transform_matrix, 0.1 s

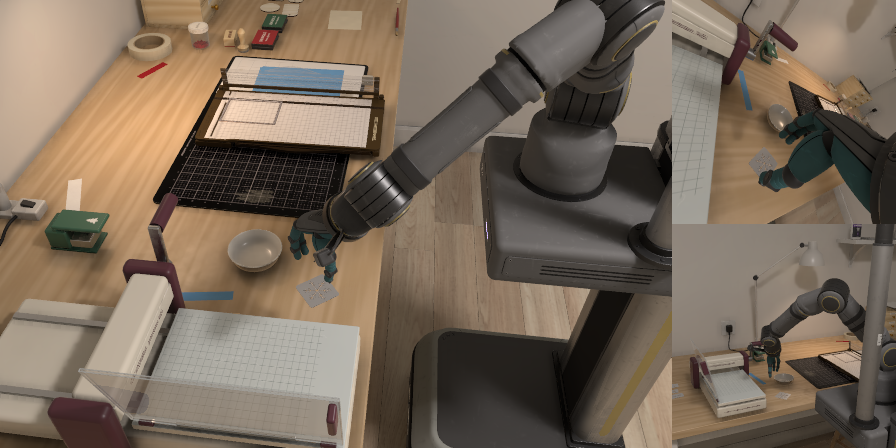R 435 234 123, 1 3 -100, 74 -67 -1, 52, tips 13 7 104, 18 71 106, 4 72 105. Camera 326 838 770, 9 -73 -68, -99 -13 0
matrix: 0.668 0.744 0.015 0.435 0.743 -0.669 0.027 0.234 0.030 -0.007 -1.000 0.123; gripper: 0.052; thumb: 0.013 0.007 0.104; index: 0.018 0.071 0.106; middle: 0.004 0.072 0.105

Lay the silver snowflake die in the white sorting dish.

matrix: 0.743 0.670 0.010 0.442 0.669 -0.743 0.015 0.199 0.017 -0.004 -1.000 0.080; gripper: 0.053; thumb: 0.013 0.006 0.104
